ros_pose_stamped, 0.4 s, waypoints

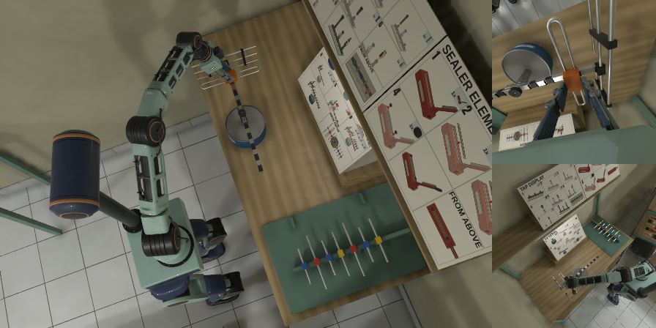R 427 550 216, 33 -1 -94, 4 100 0, 35. Base. Camera 370 -372 1782, 0 33 -94, 94 -32 -11
pose: {position: {x: 0.4275, y: 0.5495, z: 0.2155}, orientation: {x: 0.021, y: 0.986, z: -0.004, w: 0.168}}
gripper: {position: 0.0345}
base: {forward: 0.0000, left: 0.0000, turn_left: 0.000}

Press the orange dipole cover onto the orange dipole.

pose: {position: {x: 0.4270, y: 0.5498, z: 0.2203}, orientation: {x: 0.021, y: 0.986, z: -0.002, w: 0.163}}
gripper: {position: 0.0449}
base: {forward: 0.0001, left: -0.0001, turn_left: 0.000}
